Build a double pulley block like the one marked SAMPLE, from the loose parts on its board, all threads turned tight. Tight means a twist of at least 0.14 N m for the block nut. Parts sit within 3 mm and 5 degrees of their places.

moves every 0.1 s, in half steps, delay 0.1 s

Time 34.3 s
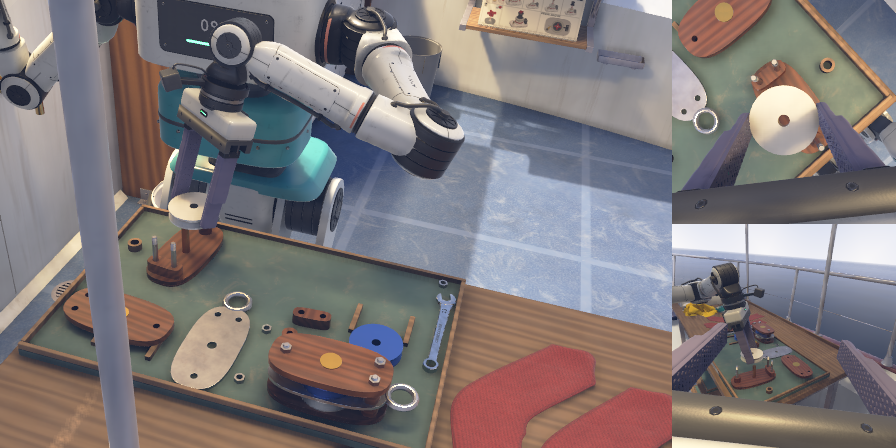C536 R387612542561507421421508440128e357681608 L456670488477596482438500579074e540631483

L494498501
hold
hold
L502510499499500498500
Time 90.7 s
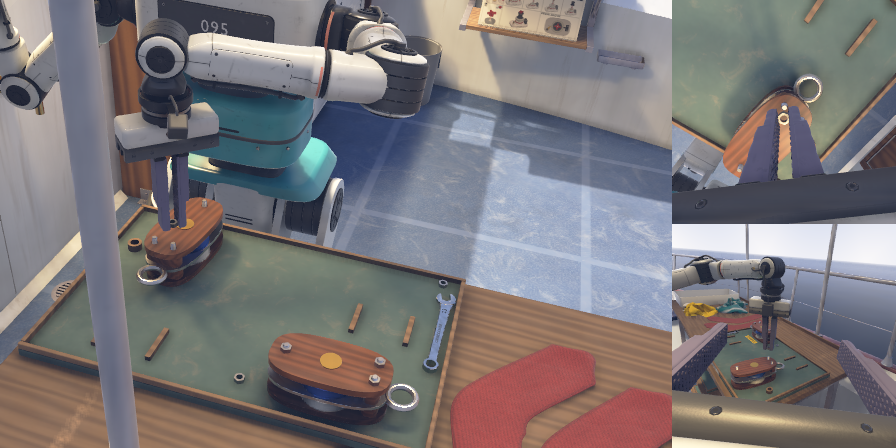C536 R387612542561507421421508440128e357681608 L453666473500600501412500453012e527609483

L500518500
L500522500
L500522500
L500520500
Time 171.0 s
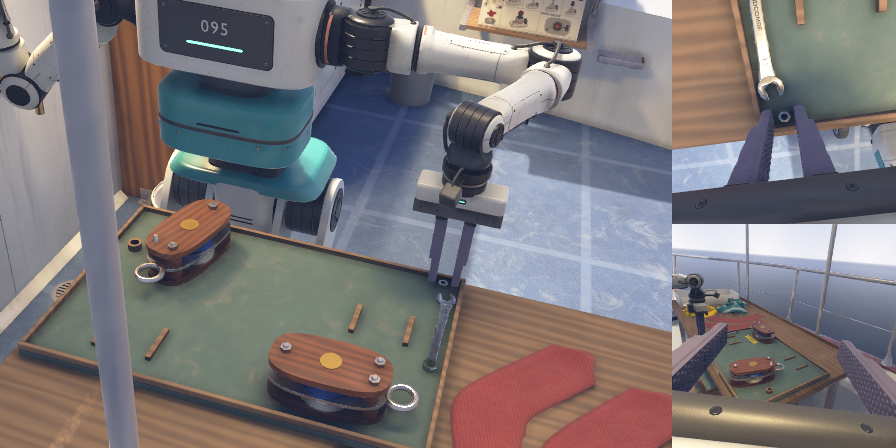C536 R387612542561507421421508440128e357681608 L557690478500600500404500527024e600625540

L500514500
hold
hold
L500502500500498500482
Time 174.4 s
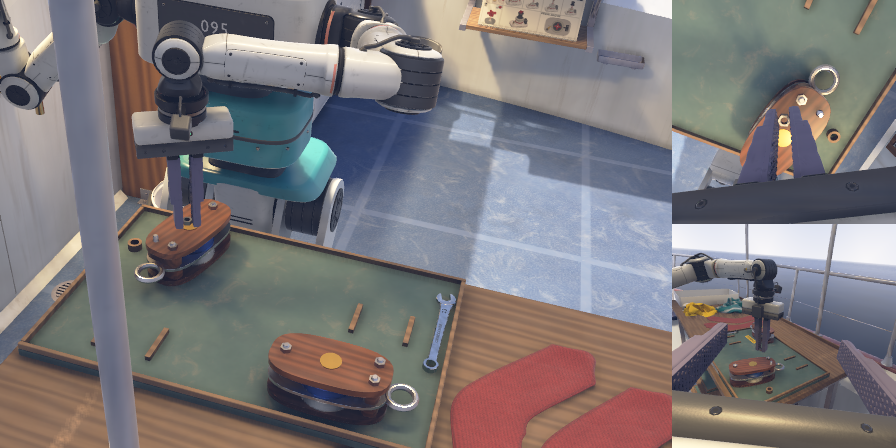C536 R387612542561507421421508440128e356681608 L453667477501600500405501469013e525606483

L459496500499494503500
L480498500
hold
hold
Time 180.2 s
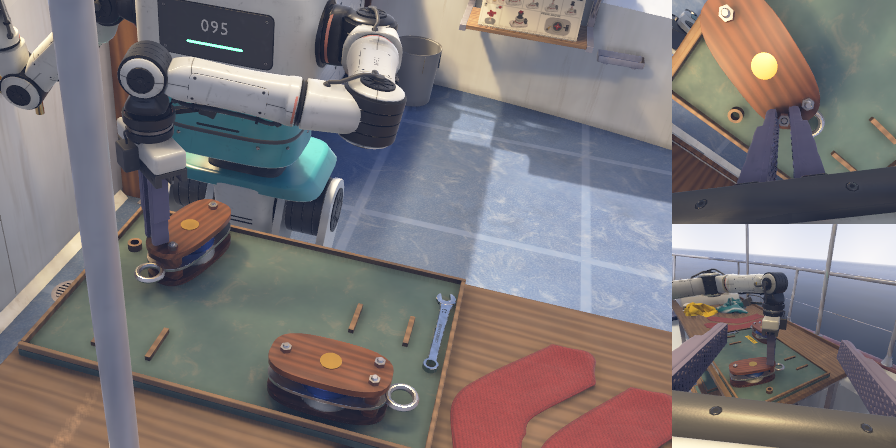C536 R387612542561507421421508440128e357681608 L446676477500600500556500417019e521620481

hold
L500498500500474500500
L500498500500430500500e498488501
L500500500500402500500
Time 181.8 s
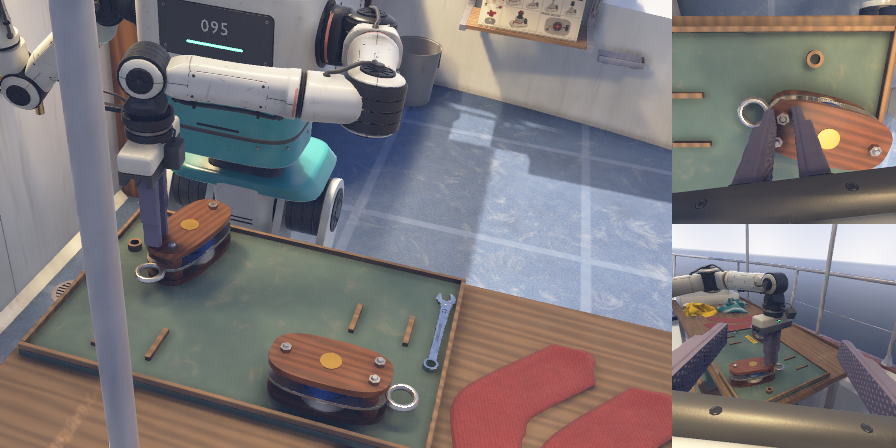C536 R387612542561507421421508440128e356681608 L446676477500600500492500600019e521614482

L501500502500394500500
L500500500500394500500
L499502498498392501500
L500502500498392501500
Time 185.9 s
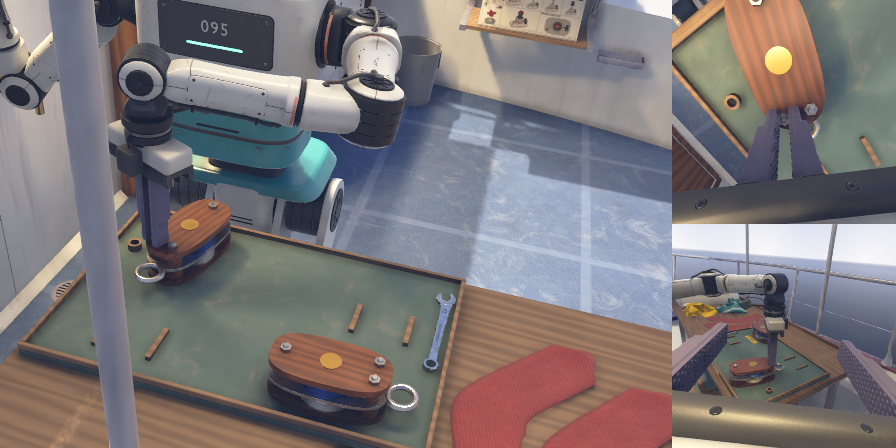C536 R387612542561507421421508440128e357681608 L446676477500600500562500422012e521619481

L500502500500510500500
hold
hold
L500502500500500500510
L500502500500498500507
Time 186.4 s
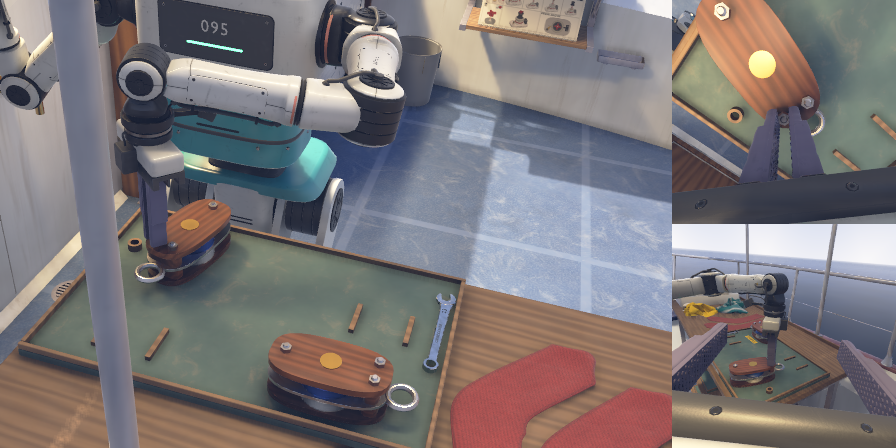C536 R387612542561507421421508440128e357681608 L446676477500600500554500416012e521619481

hold
L500500500
L500498500500476500500
L500498500500434500500
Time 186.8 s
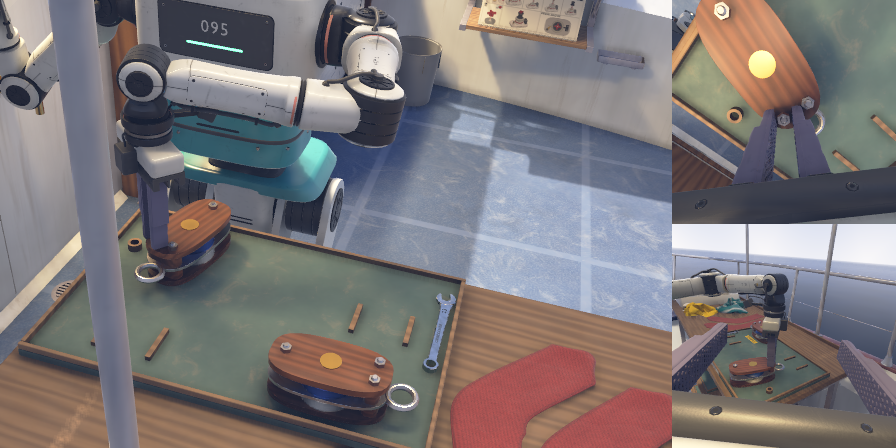C536 R387612542561507421421508440128e357681608 L446677477500600500557500418019e521619481

L500500500500404500500
L500500500500396500500
L500498500500396500500
L500498500500396500500
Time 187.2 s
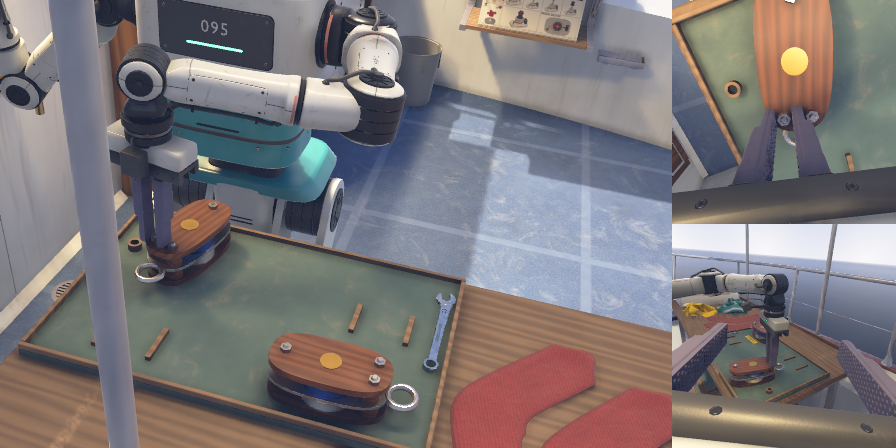C536 R387612542561507421421508440128e357681608 L446676477500600500597500475019e521618481

L500500500500394500500
L500500500500394500500
L500500500500396500500
L500500500500396500500
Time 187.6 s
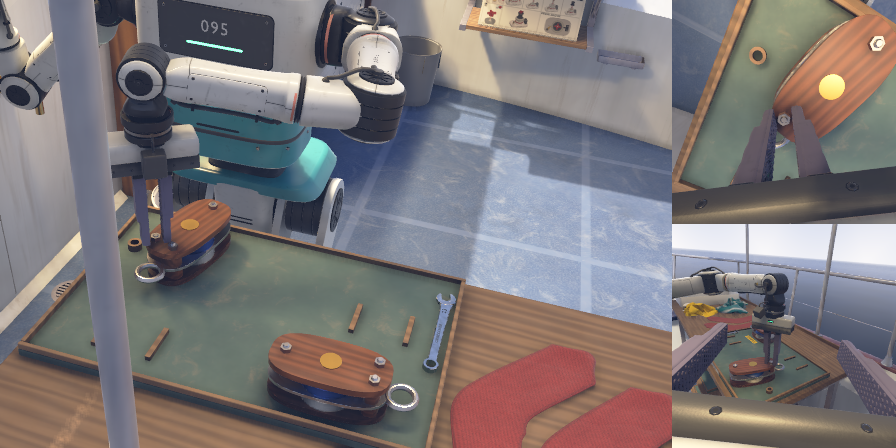C536 R387612542561507421421508440128e357681608 L446676477500600500585500553019e521617482

L500500500500396500500
L498500501500396500500e501486502
L498500501500396500500
L500498500498394501500
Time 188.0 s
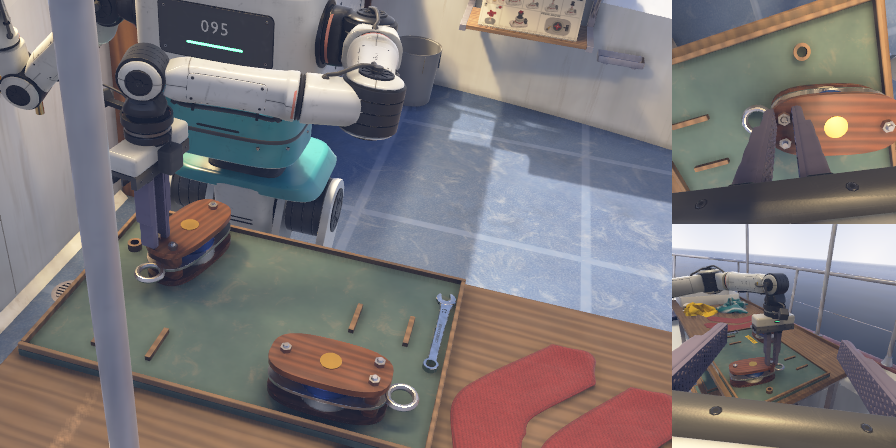C536 R387612542561507421421508440128e356681608 L446676477500600500521500598019e520615482

L500500500498394501500
L502500499500396500500
L500500500500396500500
L500500500500396500500
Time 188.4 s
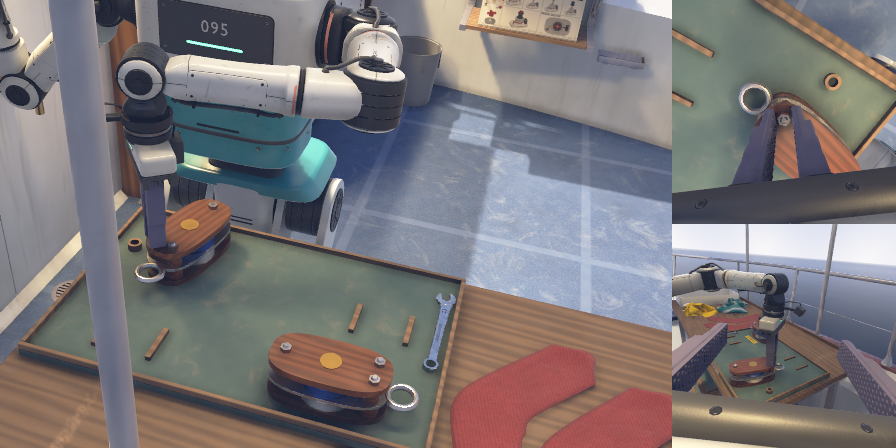C536 R387612542561507421421508440128e356681608 L446676477500600500444500583019e521614482

L500500500500396500500
L500500500500394500500
L500500500500394500500
L500500500500396500500
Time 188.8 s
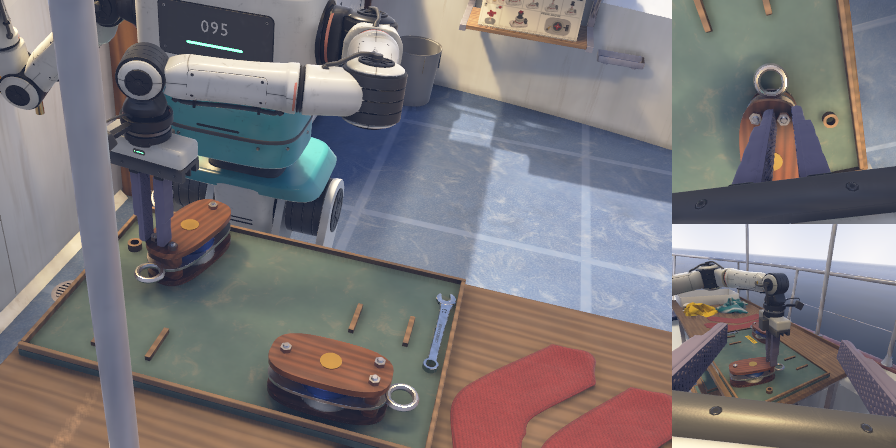C536 R387612542561507421421508440128e356681608 L446676477500600500401500517019e521612482

L500500500498396501500
L500500500498396501500
L500500500500396500500
L500500500502394499500e497482503
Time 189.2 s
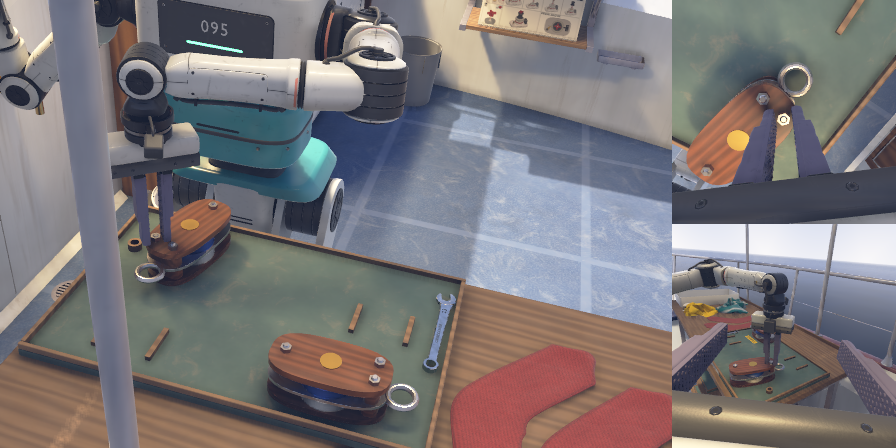C536 R387612542561507421421508440128e356681608 L446676477500600500419500441019e521610483

L500500500500418500500
L500500500500462500500
hold
hold
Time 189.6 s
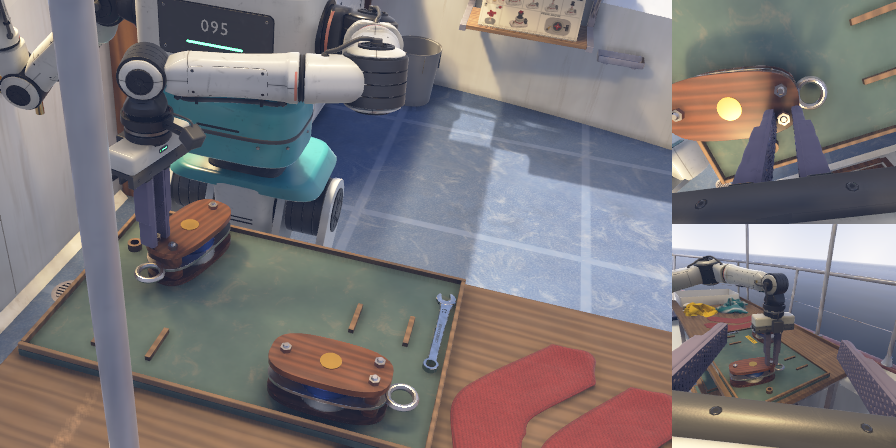C536 R387612542561507421421508440128e357681608 L446676477500600500455500411019e521608483

L500500500500500500488
hold
hold
hold
hold
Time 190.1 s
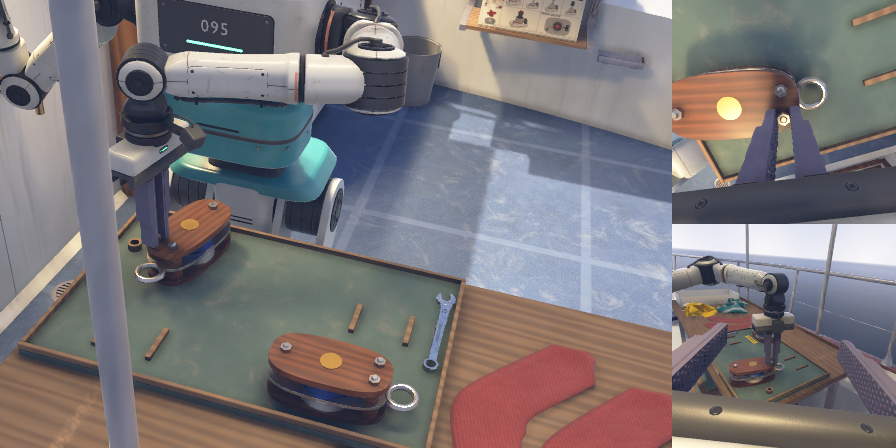C536 R387612542561507421421508440128e357681608 L446676477500600500455500411012e521608483

hold
L500500500500526500500
L500500500500568500500
L500500500500594500500
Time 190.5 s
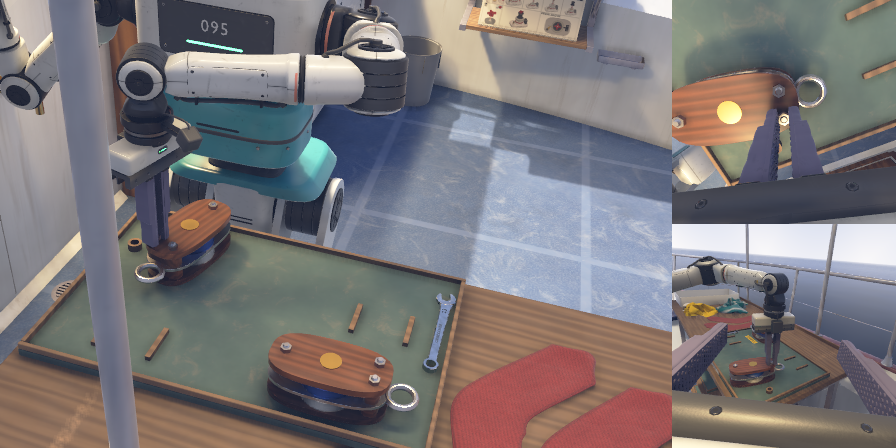C536 R387612542561507421421508440128e357681608 L446676477500600500435500424012e521609483

L500500500500602500500
L500500500500604500500
L500500500500606500500
L500500500500606500500
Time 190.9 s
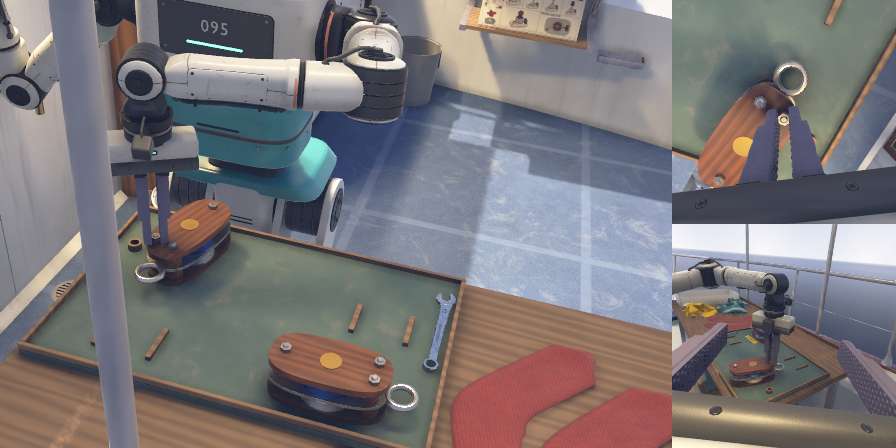C536 R387612542561507421421508440128e357681608 L446676477500600500400500494012e521611482

L500500500500604500500
L500500500500604500500
L500500500500604500500
L500500500500604500500
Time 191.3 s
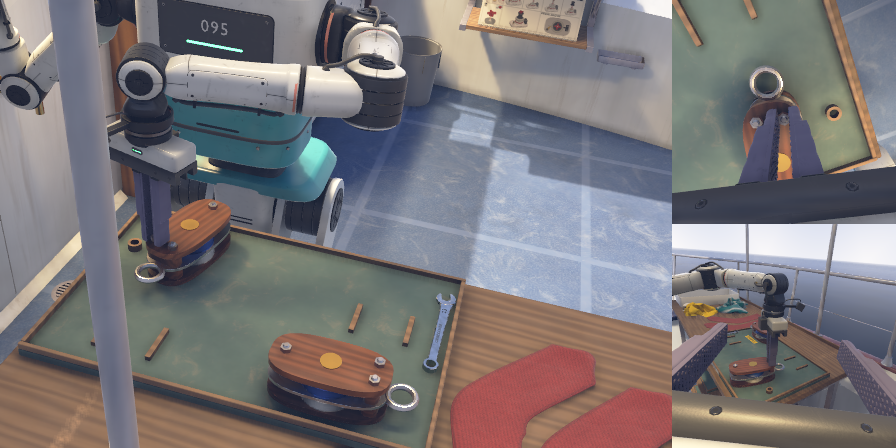C536 R387612542561507421421508440128e357681608 L446676477500600500426500567012e521614482

L500500500500604500500
L500500500500604500500
L500500500500606500500
L500500500500606500500
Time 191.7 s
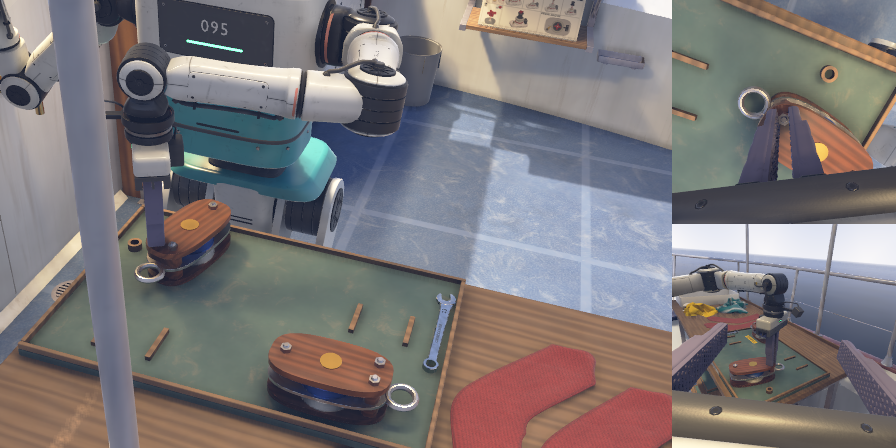C536 R387612542561507421421508440128e357681608 L446676477500600500497500600012e521616482

L500500500500604500500
L500500500500604500500
L500500500500604500500
L500500500499604498500
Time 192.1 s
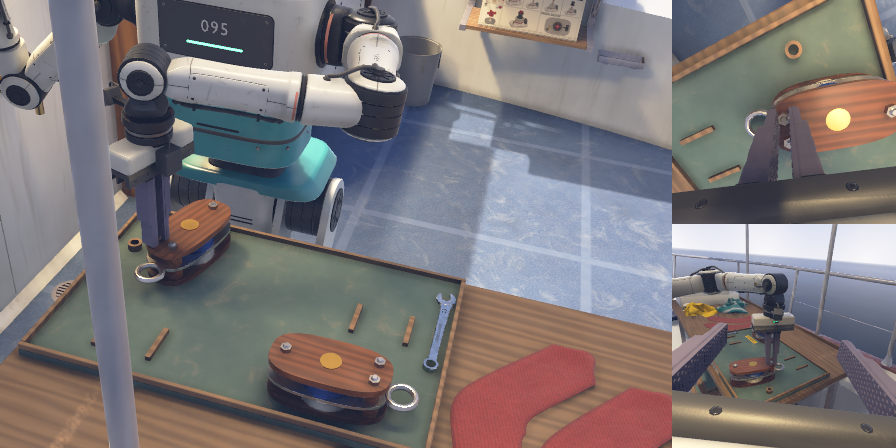C536 R387612542561507421421508440128e357681608 L446676477500600500570500571012e521617481

L500500500499604498500
L500500500500604500500
L500500500502606499500
L500500500502606499500
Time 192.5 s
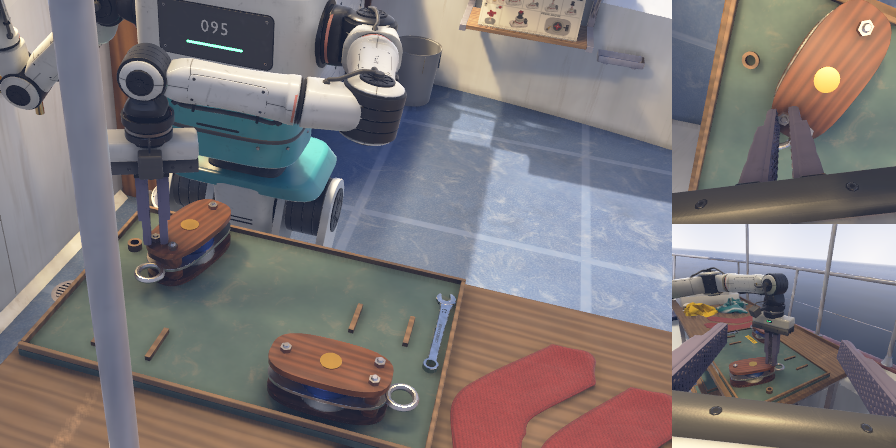C536 R387612542561507421421508440128e357681608 L446676477500600500600500499012e521619481

L500500500500604500500
L500500500500604500500
L500500500500604500500
L500500500500580500500
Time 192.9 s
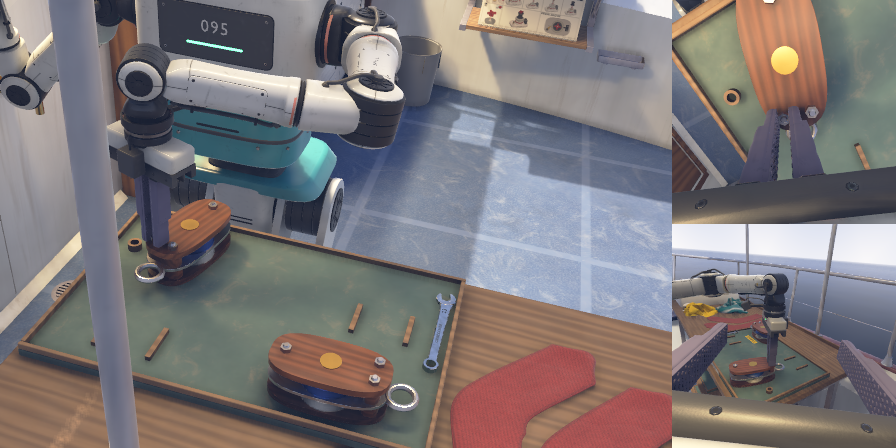C536 R387612542561507421421508440128e357681608 L446676477500600500569500427012e520620481

L500500500500538500500
L500500500500510500500
hold
hold
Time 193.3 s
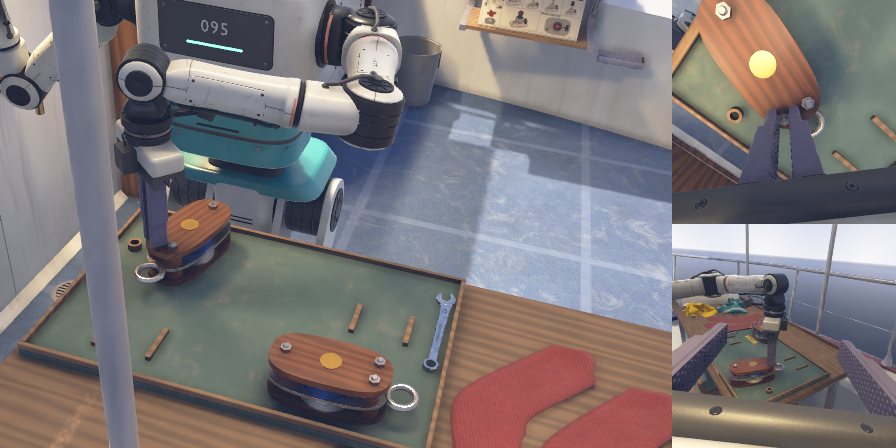C536 R387612542561507421421508440128e357681608 L446676477500600500555500417012e520620481

L500500500500500500510
L500500500500500500507
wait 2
L500500500500476500500e503488501
L500500500500432500500
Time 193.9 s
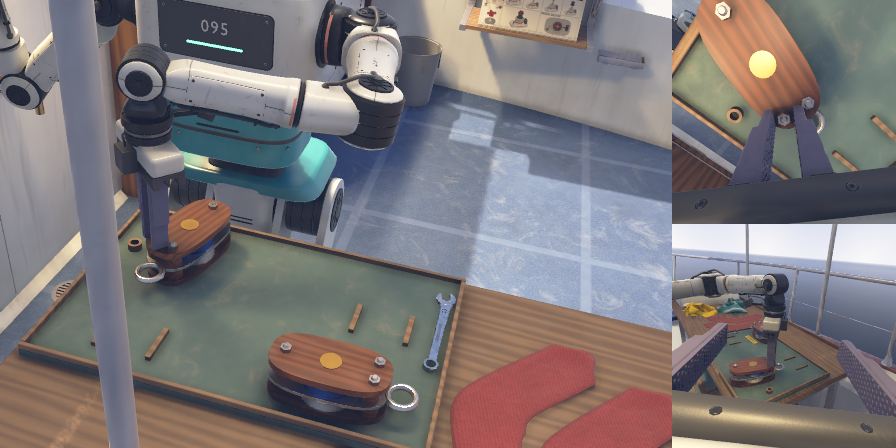C536 R387612542561507421421508440128e356681608 L446677477500600500557500418019e520619481

L500498500500404500500
L500498500500396500500
L500500500500396500500
L500500500500396500500
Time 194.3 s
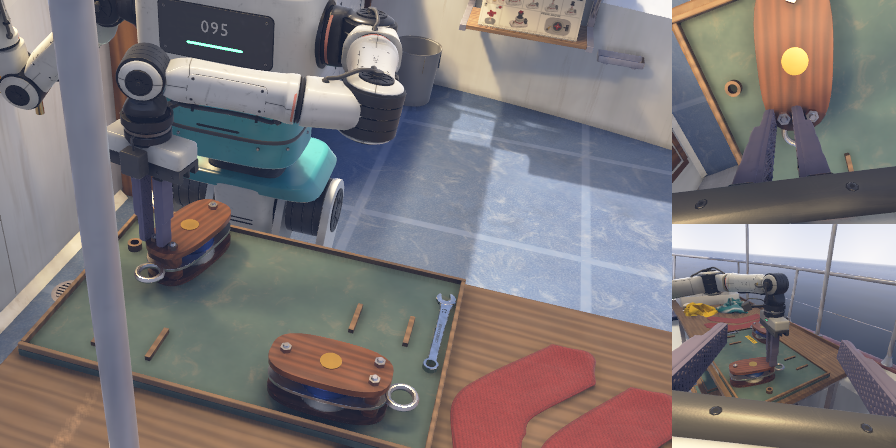C536 R387612542561507421421508440128e356681608 L446676477500600500597500476019e520618482

L500500500500396500500
L500500500500396500500
L500500500500394500500
L500500500500394500500
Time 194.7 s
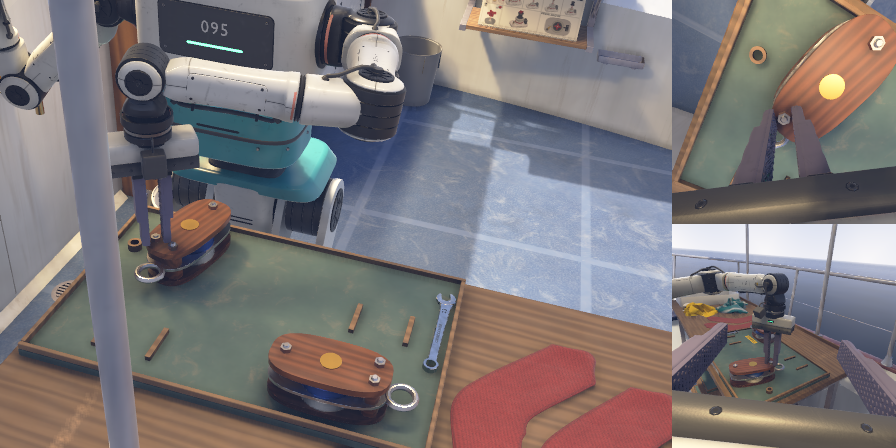C536 R387612542561507421421508440128e356681608 L446676477500600500585500553019e520617482

L500500500500396500500
L500498500498396501500
L500498500498396501500
L500500500500396500500
